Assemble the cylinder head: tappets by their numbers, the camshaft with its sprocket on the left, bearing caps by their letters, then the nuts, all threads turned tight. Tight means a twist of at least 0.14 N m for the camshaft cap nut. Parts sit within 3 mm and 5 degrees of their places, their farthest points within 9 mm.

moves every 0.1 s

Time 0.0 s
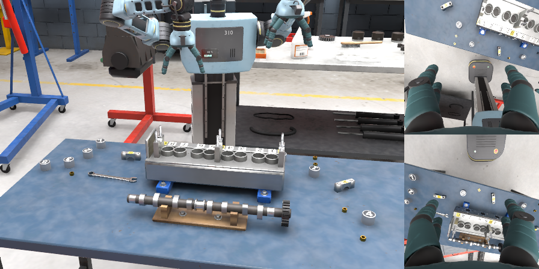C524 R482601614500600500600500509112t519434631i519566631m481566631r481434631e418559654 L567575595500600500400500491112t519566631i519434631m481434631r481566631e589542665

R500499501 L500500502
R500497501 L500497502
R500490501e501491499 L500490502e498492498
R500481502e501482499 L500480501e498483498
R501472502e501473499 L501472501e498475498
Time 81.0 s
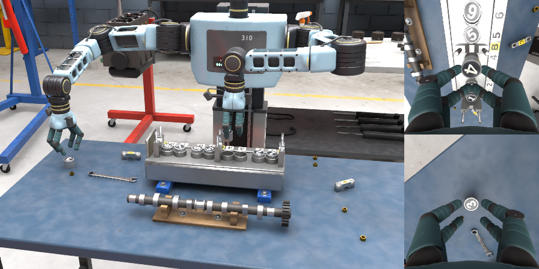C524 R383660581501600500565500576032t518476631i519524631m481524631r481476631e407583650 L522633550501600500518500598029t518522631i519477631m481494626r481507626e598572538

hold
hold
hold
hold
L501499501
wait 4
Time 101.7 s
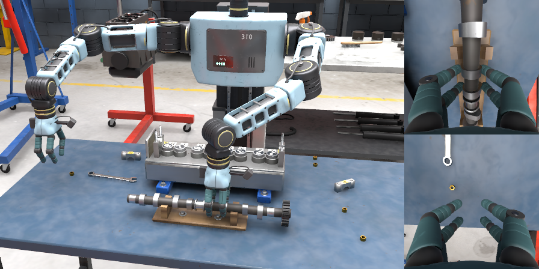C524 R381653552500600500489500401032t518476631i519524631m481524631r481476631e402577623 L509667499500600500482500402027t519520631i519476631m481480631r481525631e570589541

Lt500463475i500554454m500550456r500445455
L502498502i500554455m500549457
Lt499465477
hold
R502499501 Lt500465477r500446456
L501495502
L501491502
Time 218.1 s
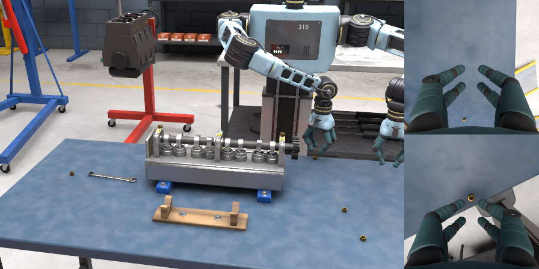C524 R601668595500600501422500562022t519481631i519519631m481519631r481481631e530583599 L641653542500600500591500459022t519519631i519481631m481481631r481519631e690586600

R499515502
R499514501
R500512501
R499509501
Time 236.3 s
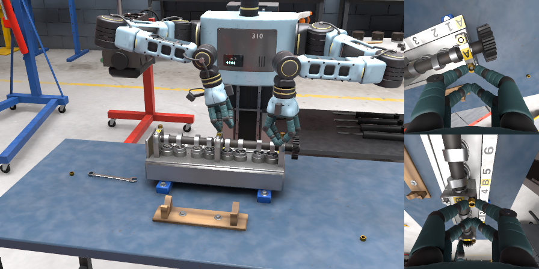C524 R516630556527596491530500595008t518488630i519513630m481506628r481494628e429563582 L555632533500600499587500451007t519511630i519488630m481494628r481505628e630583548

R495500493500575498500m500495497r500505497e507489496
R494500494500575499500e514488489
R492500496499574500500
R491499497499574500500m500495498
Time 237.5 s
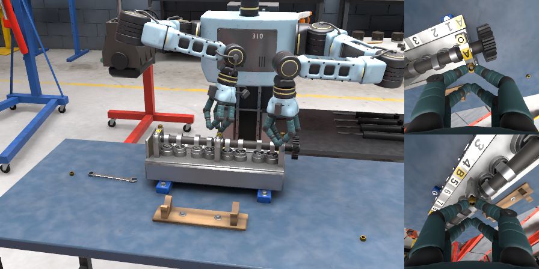C524 R508630556474596488540500409008t518489630i519513631m481506628r481494628e448558569 L555632533500600499587500451007t519511630i519488630m481494628r481505628e630583548

R498500510500574501500
R500500510500574501500
R502499509500574500500
R503499509500574500500e494504502
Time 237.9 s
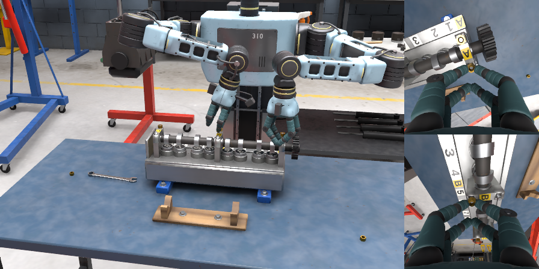C524 R508630559472595511462500407008t518488630i519513631m481506628r481494628e451559567 L555632533500600499587500451007t519511630i519488630m481494628r481505628e630583548

R505499508500574500500e489502505
R506500507500573500500e485501507
R506500505500564500500
R505499504500551500500
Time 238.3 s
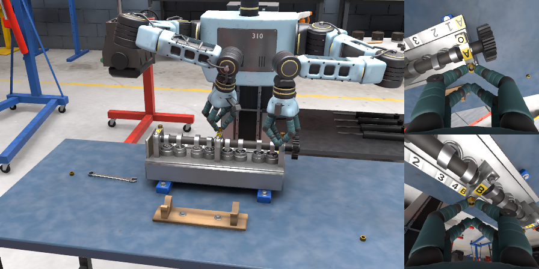C524 R510630562487595527409500459008t518488630i519512630m481506628r481494628e447560569 L555632533500600499587500451007t519511630i519488630m481494628r481505628e630583548

R503499503500532500500
R501499502500517500500
hold
hold
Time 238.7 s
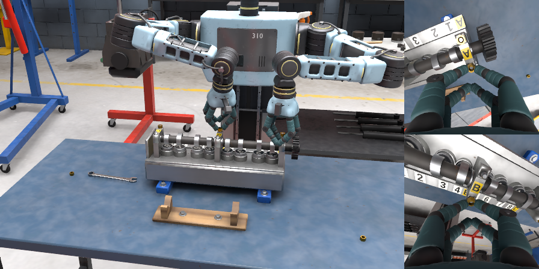C524 R511630562493595529402500479008t518488630i519512630m481506628r481494628e445560570 L555632533500600499587500451007t519511630i519488630m481494628r481505628e630583548

hold
hold
R498499501500487500500t500504499i499494498m500498499r500503499 L499501501499506501500t500489496i500521490m500513494r500488494
R497499500500472500500t500499500i500499500m500499500r500499500 L498501502498515502500t500490496i500518491m500511495r500490495
R495499499500453500500t500498500i500502500m500502500r500498500 L497500505494533506500t500491497i500517493m500509496r500491496
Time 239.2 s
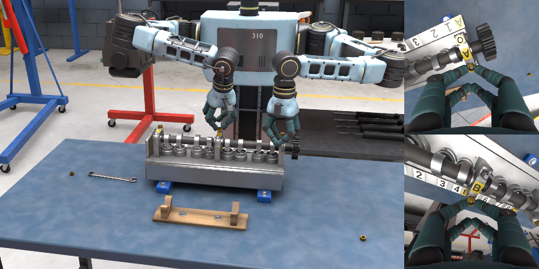C524 R511630562491595529405500470010t519487631i519512631m481506628r481493628e445560570 L555632533499600499585500447007t519511630i519488630m481494628r481505628e630583548

R494498497500439500500t500496500i500504500m500504500r500496500e514497493 L496499508490550510500t500492497i500516493m500508496r500492496
R494498495500430500500m500504500e515496494 L497498510488563516500i500515493e531499523
R495498494500426500500e512495496 L498498511488569520500t500493497i500514494m500507497r500493497e535499529
R496499493500424500500i500502500m500505501r500495501e508494498 L500498511493571518500
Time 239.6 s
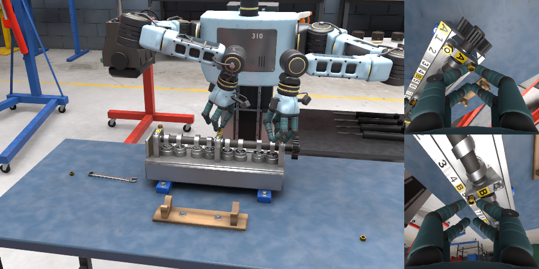C524 R508630560475596516446500416017t519483631i519516631m481510628r481490628e450560568 L553631535483598494541502409008t519512630i519488630m481494628r481505628e638583553

R498499492500424500500t500499500i500502500m500506502r500494502 L500499510496572513500m500506497r500494497
R499500491500424500500i500502500m500506502r500494502 L501499509499572508500t500493498
R501500491500424500500m500505502r500495502 L502500509500572504500
R503500492500424500500e487497507 L504500508500572502500i500513494
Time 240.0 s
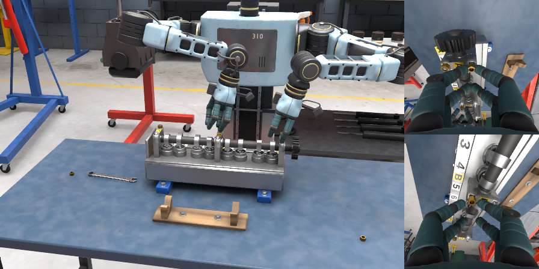C524 R508630557472596493526500403020t519482631i519518631m481516630r481484630e450559568 L553630539473596510466500406008t519512630i519488630m481493628r481505628e641584556

R504499493499424500500m500502501e482496511 L505500507500572501500
R506499495499424500500m500502500e478496514 L506500506500573501500
R507499496499424500500r500499500 L507500505500573500500
R508500498500424501500m500501500 L507500504500573500500
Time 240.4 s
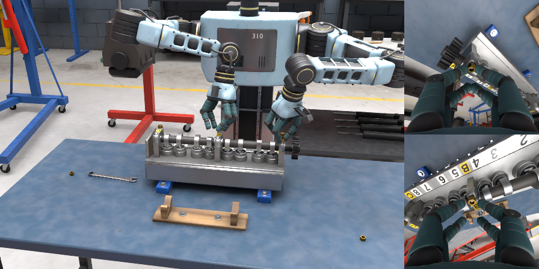C524 R510629554487596474589499454020t519482631i519518631m481518631r481482631e443557572 L556630541487596527410500457008t519512631i519488630m481493628r481505628e635585551

R508500500500424501500 L508500502500572500500
R508500502500424500500e469507522 L508500501500572500500e475495483
R508499503500424500500e471508523 L508500499500572500500e476484487
R507499504499424500500e475508521 L507500498500572500500e479472487
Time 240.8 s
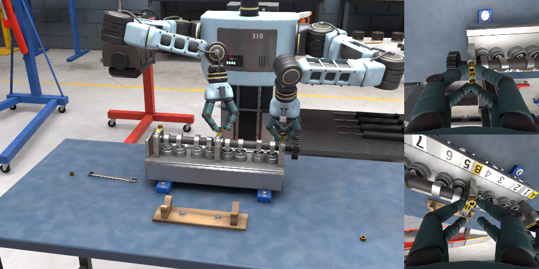C524 R513630554510596473594500534020t519482631i519518631m481519631r481482631e434560579 L559631541509596528406500533008t519512631i519488630m481493628r481505628e627583546

R507499506499424499500e481510517 L507500496500572499500e481467489
R506500507499424499500e487507512 L506500495500572499500e484466492
R504500508500424499500e491513506 L505500494500573499500e487471495
R502500509500423499500e497514499 L503500493500573499500e491479498
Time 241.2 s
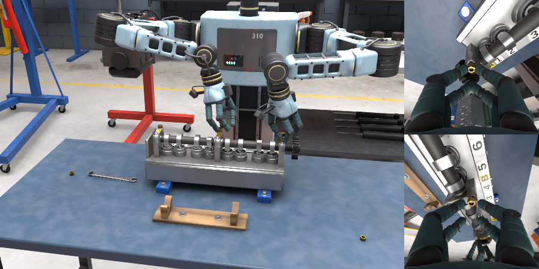C524 R515630556527596489540500592020t519482631i519518631m481519631r481482631e429562583 L561631539526596513455500589008t519512631i519487630m481493628r481505628e622573543

R501499509500423499500e503515493 L502500492500573499500e496487499
R499500510500423499500e509513488 L500500492500572500500e502492501
R498501509499425499500e514511484 L499500493500571500500
R497501508500435499500e515509484 L497500493500571500500
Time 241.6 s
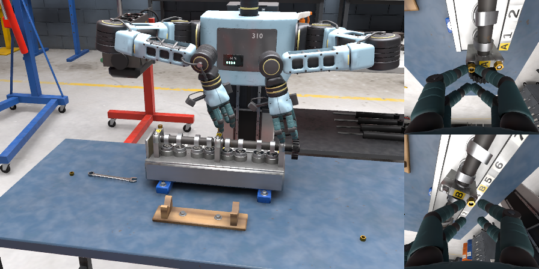C524 R515630559528596510469499595020t519482631i519518631m481519631r481482631e430566580 L561631537529596493523500597008t519512631i519488630m481493628r481505628e622570543

R497501506500448499500e514507486 L496500494500570499500
R498500505500467500500 L495500495499561499500
L495500497499548499500
L497500499499531500500
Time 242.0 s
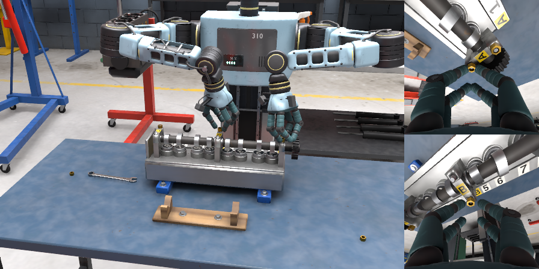C524 R514630561519595523424500565020t519482631i519518631m481519631r481482631e434568577 L560631534517595476581500558008t519512631i519488630m481493628r481505628e627569546

R500500501500498500500
hold
hold
Li500512495
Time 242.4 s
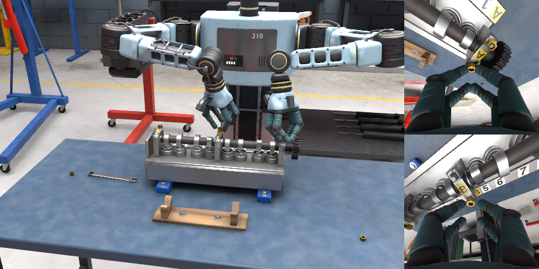C524 R514630561518595524422500562020t519482631i519518631m481519631r481482631e434568577 L559631534512595472591500541008t519512631i519488630m481493628r481505628e628569547

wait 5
R501500500
hold
hold
hold
hold
R500499501499503500500t500504500i500496500m500495500r500505500 L501500502500488500500t500496499i500506498m500503499r500497499
